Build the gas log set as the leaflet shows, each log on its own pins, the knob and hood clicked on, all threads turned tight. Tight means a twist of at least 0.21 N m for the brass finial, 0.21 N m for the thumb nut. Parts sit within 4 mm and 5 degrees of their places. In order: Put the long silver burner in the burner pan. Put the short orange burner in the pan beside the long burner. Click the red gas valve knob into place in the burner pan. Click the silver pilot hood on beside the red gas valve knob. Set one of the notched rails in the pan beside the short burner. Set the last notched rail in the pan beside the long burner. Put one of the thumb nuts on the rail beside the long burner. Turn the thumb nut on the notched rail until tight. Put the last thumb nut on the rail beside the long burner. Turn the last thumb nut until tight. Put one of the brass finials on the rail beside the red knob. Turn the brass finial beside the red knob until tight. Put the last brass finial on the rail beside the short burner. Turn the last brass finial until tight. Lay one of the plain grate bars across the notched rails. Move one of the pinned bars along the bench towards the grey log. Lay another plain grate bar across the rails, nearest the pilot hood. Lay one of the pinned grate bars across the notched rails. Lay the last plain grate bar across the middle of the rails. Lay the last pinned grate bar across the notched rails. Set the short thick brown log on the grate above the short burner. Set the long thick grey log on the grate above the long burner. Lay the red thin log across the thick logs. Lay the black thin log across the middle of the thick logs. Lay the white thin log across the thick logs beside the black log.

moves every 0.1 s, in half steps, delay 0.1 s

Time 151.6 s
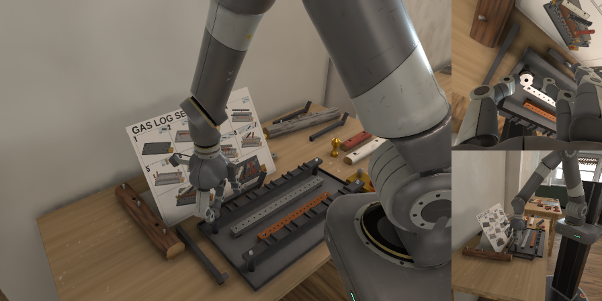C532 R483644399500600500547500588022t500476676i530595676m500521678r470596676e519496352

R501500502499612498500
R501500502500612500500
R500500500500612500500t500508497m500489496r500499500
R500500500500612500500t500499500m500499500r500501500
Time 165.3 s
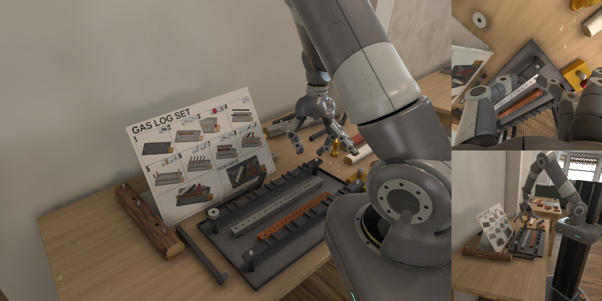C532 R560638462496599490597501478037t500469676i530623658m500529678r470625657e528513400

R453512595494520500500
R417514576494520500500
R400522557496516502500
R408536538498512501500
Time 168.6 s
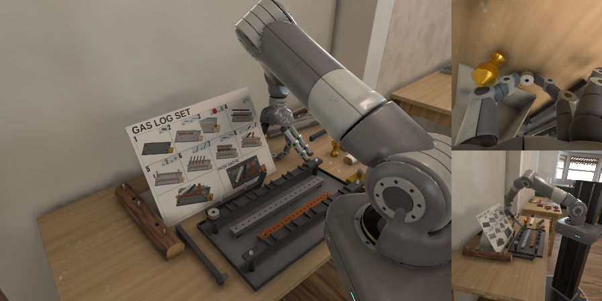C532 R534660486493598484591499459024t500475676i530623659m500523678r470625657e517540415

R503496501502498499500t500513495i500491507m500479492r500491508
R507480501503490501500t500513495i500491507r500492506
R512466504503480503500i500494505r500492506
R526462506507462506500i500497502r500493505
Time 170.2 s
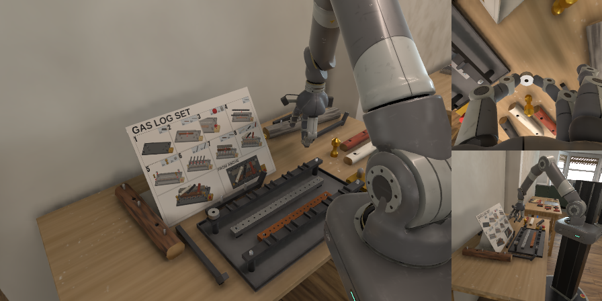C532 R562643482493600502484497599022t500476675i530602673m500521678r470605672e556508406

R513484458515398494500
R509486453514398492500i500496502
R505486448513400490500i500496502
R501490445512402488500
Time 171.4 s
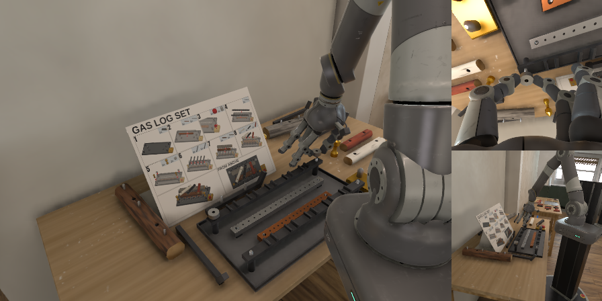C532 R563640457495599516403500474022t500476675i530595676m500521678r470605672e568494385

hold
hold
hold
R502502499
R502506499499498503500
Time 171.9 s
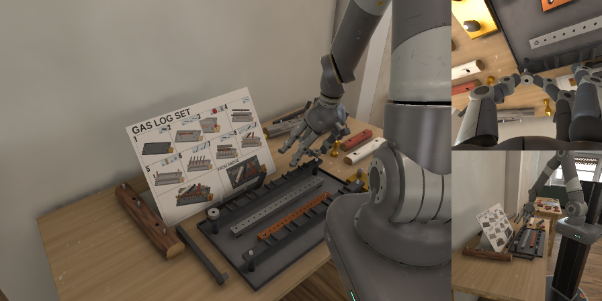C532 R563640457495599516403500474022t500476675i530595676m500521678r470605672e569494385

R502508499
R504510500501500502500
R502510499e497504508
R500510500e490504508
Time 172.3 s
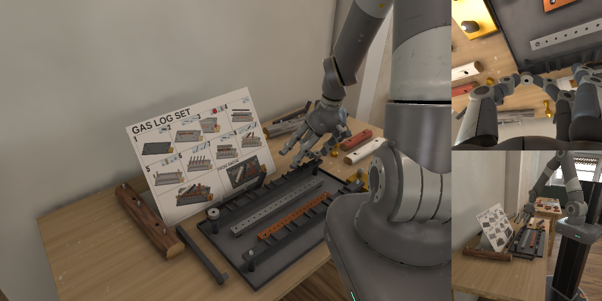C532 R564642457494598516404498473022t500476675i530595676m500521678r470605672e570495387

R497508499
hold
hold
R500502500500506500500
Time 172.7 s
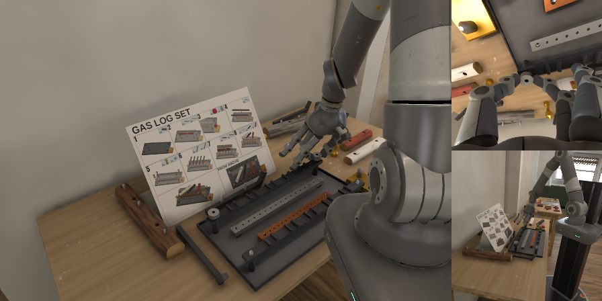C532 R564643457494598516404498473022t500476675i530595676m500521678r470605672e569495387

R500502500500534500500t500514495m500477491
R498502501500564500500r500503498
R498502501500578500500t500514495
R498502501500582500500
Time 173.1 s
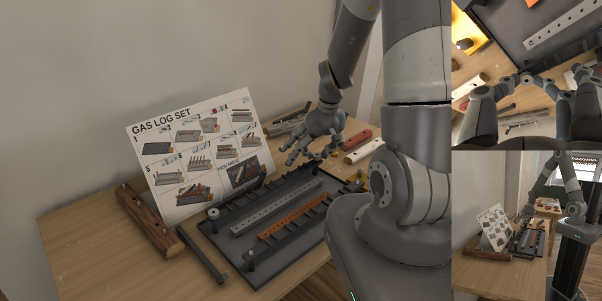C532 R564643457500598518401498513022t500476675i530595676m500521678r470605672e561495387

R498502501499584498500
R499502503497588499500t500507498m500488496r500501499
R499502503500594500500t500499500m500499500r500500501
R499502503500584500500t500498500m500501500
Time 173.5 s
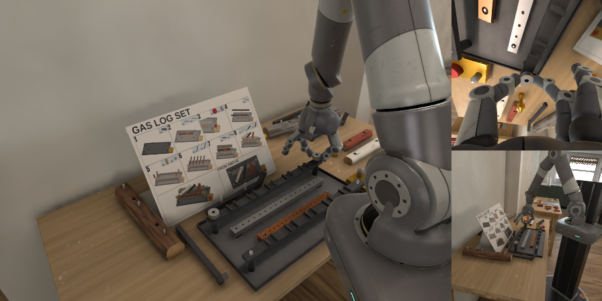C532 R563643457509599514425498566022t500476675i530595676m500522678r470604673e549496387

R501502502499548498500t500497500m500502500r500502499
Rt500497500m500503500
Rt500495500i500508496m500506500r500506496
R500498500i500517491r500512491
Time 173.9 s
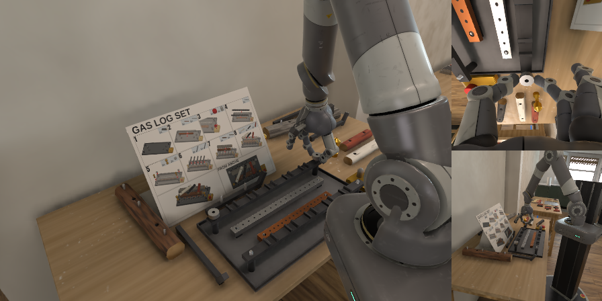C532 R564643457514599510448498585030t500472675i530596676m500526678r470605672e541499388

Ri500520488r500510493
R500500500500484500500i500519487r500514489
R502500499497448503500
R502500499496420506500i500509492r500507495
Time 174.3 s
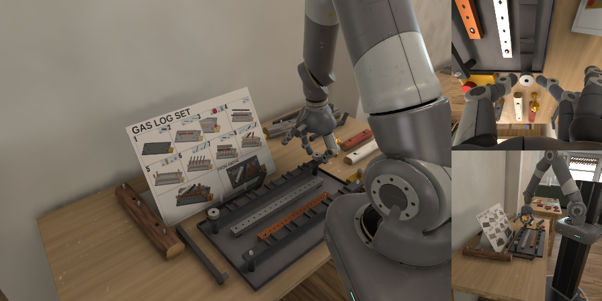C532 R563643457511599512433499574037t500469675i530619662m500529678r470617664e545498388

R502498499493410505500i500505495r500505496
R500498500493408503500i500504497r500505496
R498498501493408503500r500505495
R502500499493406503500
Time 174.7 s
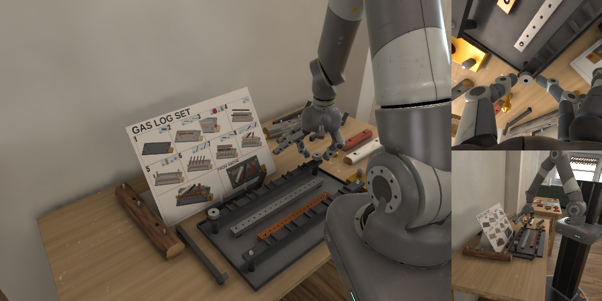C532 R563643457501599510401499513037t500469675i530625657m500529678r470622660e559496390

R502500499492404501500r500504497
R501500502490400498500r500503497
R501500502491396495500t500504501m500495500r500504496
R501498502494394496500
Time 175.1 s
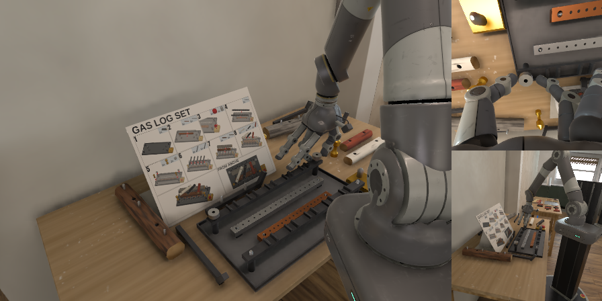C532 R563643457498600502421499439036t500469676i530625657m500529678r470623658e568498393

R500498500496420495500t500504500m500495500
R499500498498464496500t500505500m500495500
R497502499500492500500t500506500m500495500
Rt500501500m500495500
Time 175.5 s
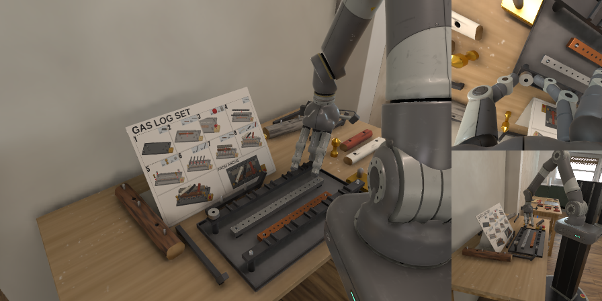C532 R564643457499600500448499414027t500473676i530625657m500523678r470625657e570499393

Rt500504498m500495498r500499501
R499500498500526500500t500509496i500497503m500486494r500495505
R500500500500570500500t500516494i500493506m500478491r500493506
R500500500500600500500t500517494i500492506m500478491r500493506
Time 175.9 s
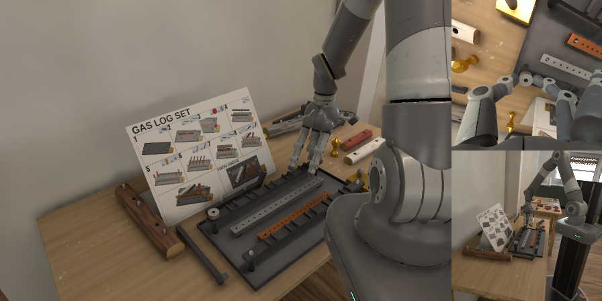C532 R564643457499600500428499430024t500474676i530622659m500521678r470621660e568499393

R500500500500608500500i500492506m500478491r500492506
R500500500500610500500i500492506r500492506
R499498498500608500500i500492505r500492506
R499498498500608500500i500492505r500492505
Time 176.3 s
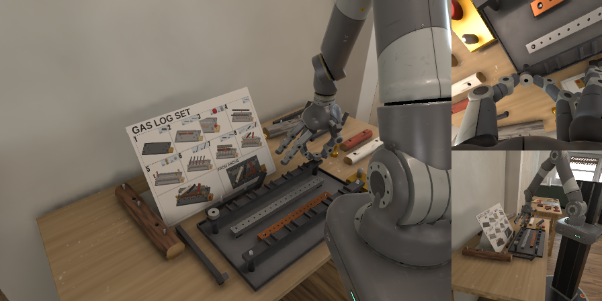C532 R564643457499600501400499508024t500474676i530612667m500521678r470612667e561498393

R499500498498608501500i500492505r500492505
R499500498498608501500i500492505r500492505
R499498498499610498500i500492505r500492504
R499498498499608498500i500493504
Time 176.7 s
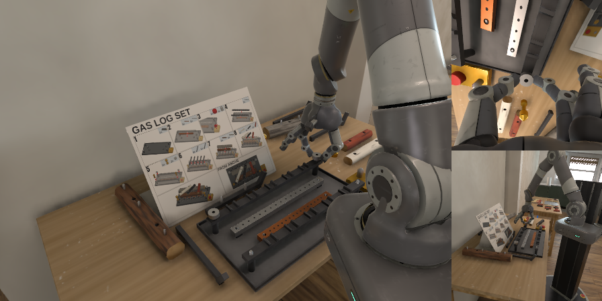C532 R564643457500600501440499580024t500474675i530602673m500522678r470603673e553499393

R499500498500608500500
R499500498500608500500r500495502
R497500499500608500500
R497500499500608500500
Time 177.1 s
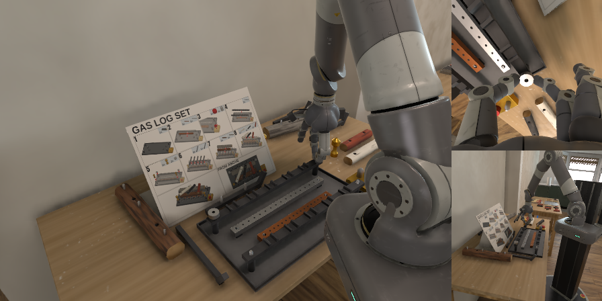C532 R564643457501600501520499598024t500475675i530598675m500522678r470596675e544501393

R497500499498608501500e446518501
R497500499498608501500
R497500499500608500500
R497500499500608500500
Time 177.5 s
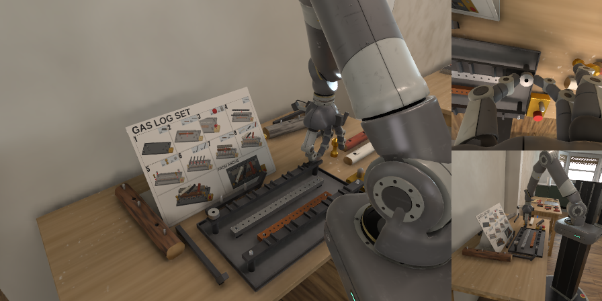C532 R564643457501600500581499559024t500475675i530598675m500522678r470595676e535504393

R497500499500610500500
R497500499498610501500
R497500499498608501500
R497500499500608500500
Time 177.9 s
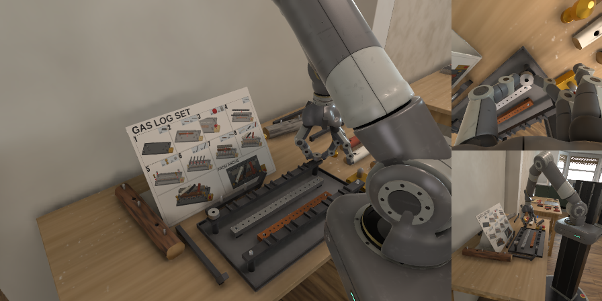C532 R564643457501600499595499468024t500475675i530598675m500522678r470595676e520512394

R497500499500608500500
R497500499500608500500t500507498m500488496
R500500500500608500500t500499500m500500501
R500500500500582500500t500498500m500502500
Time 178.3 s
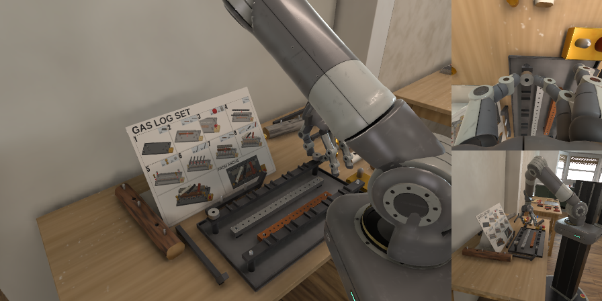C532 R564643457500600499539499408024t500474676i530598675m500522678r470595676e507523394

R500500500500538500500t500497500m500503500
Rt500496500m500504500
hold
Ri500509495m500504500r500510495
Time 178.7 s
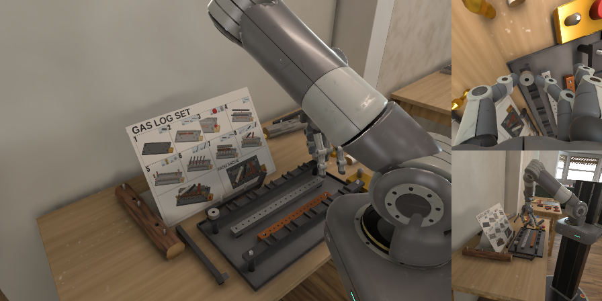C532 R563643457500600500523500403032t500471676i530598675m500526678r470595676e505525394

Rt500498500i500516490r500519489
R500500500498492501500i500520487r500520488
R502500499500454500500i500515489r500518488
R504500498500414500500i500511491r500512492
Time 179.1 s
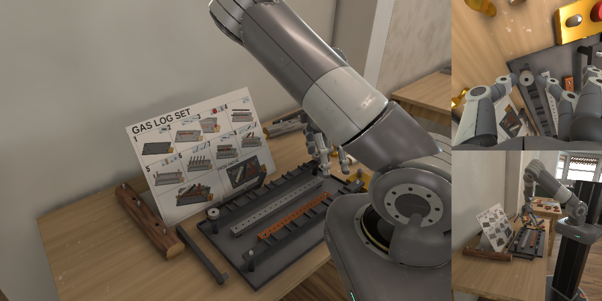C532 R564644457500600499538499407036t500469676i530617664m500529678r470616664e507523394

R504498498500396500500i500507494r500508493
R502498499500394500500i500505496
R502498499500394500500r500503497
R503498501500394500500i500501499
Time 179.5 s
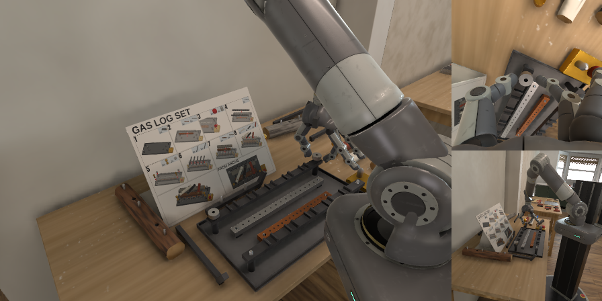C532 R564643457501600499593499464037t500469676i530624657m500529678r470620661e519513394

R503498501500394500500r500505496
R501500502501394502500r500505496
R500500500501394502500
R500498500500394500500r500501499
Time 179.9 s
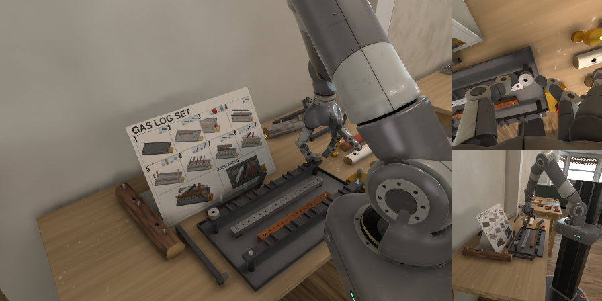C532 R565643457501600500589499545037t500469676i530624657m500529678r470624658e532506393

R498498501500394500500r500501499
R498500501500394500500
R500500500500396500500r500502498
R502498499501396502500
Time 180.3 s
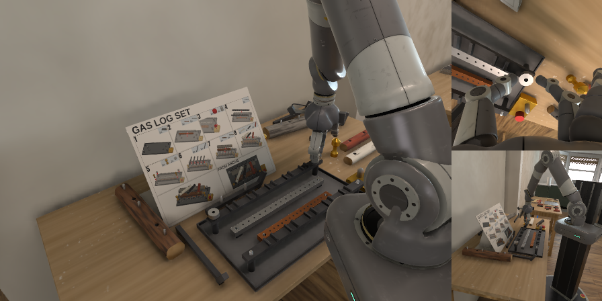C532 R564643457501600501527499596037t500469676i530624657m500529678r470623659e542502393

R500500500501394502500
R500500500500394500500
R500500500500396500500
R500498500500394500500
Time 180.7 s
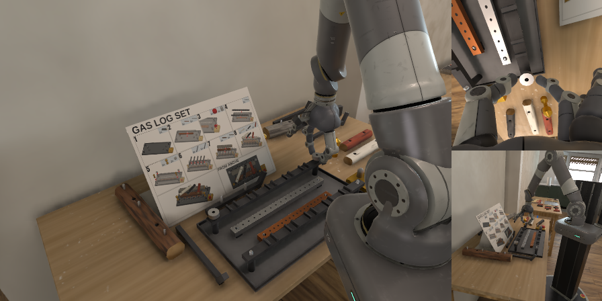C532 R564643457500600501447499585037t500469676i530624657m500529678r470623659e551500393

R502500499500394500500r500503497
R499500498500394500500t500504500m500496500r500502498
R500500500500394500500t500505500m500495500
R500498500500402500500m500495500
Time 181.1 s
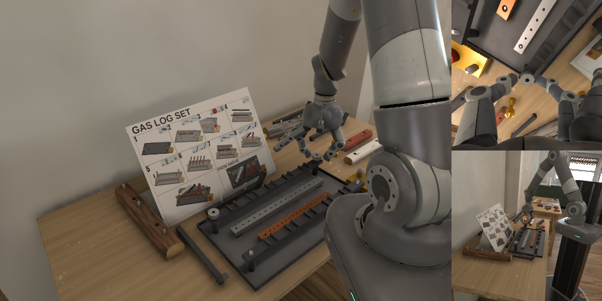C532 R564643457499600500402499518032t500471676i530624657m500526678r470622659e559499393

R500498500498440501500t500505500m500495500
Rt500505500m500500499
R500502500500500500500t500505500
Rt500500499m500498499
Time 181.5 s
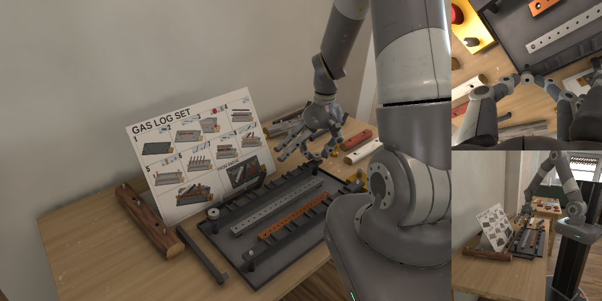C532 R564643457499600500400499491026t500476676i530624657m500525678r470622660e561499393

Rt500504498i500497502m500488497r500501499
R499500498500508500500t500510496i500493506m500479493r500497502
R500500500500548500500t500514495i500492506m500475491r500494505
R502500499500590500500t500514495i500492506r500492506
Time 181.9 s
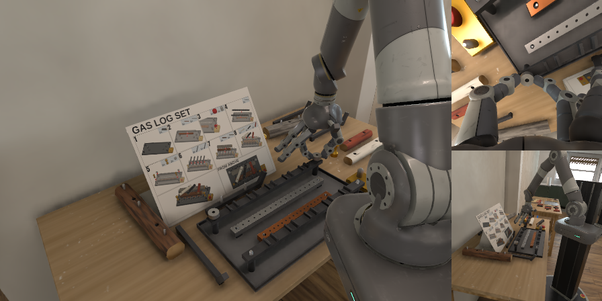C532 R564643457499600500400499508022t500477675i530619662m500522677r470616664e560499393

R502498499500608500500i500492506r500494504
R502498499500612500500i500492505m500478492r500496503
R503500501500610500500i500492505r500499501
R501500502500610500500i500492505
